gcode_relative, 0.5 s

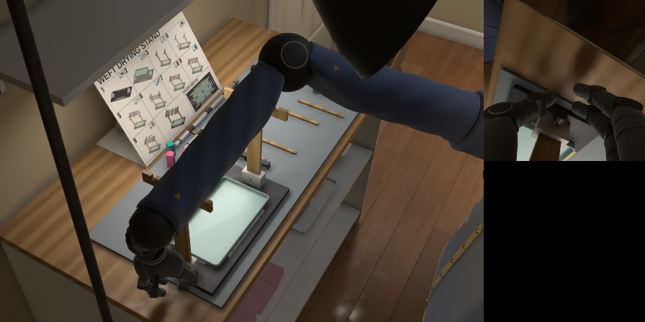R 739 220 52, -2 -23 -97, 94 32 -10, 24, tips 0 -24 177, 15 22 178, -15 23 178. Base. Camera 248 908 1318, 29 -64 -71, -91 -41 0

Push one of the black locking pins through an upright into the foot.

G91 G1 X-11.4 Y1.2 Z-3.3 A-2.2 B0.2 C0.1 S24.1
